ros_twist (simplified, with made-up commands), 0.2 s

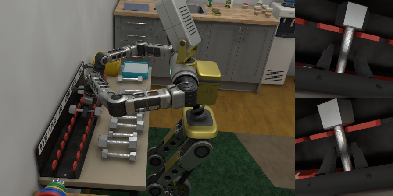R 542 -174 52, 25 21 -95, 0 -98 -22, 32. L 541 33 51, 25 -1 -97, -1 -100 1, 41. Base. Camera 223 1333 942, 0 -86 -52, -100 -3 5

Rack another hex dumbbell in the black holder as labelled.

right_twist: {linear: {x: 0.000, y: 0.000, z: 0.000}, angular: {x: 0.00, y: 0.00, z: 0.00}}
right_gripper: {position: 0.046}
left_twist: {linear: {x: 0.000, y: 0.000, z: 0.000}, angular: {x: 0.00, y: 0.00, z: 0.00}}
left_gripper: {position: 0.051}
cmd_vel: {linear: {x: 0.000, y: 0.000}, angular: {z: 0.00}}
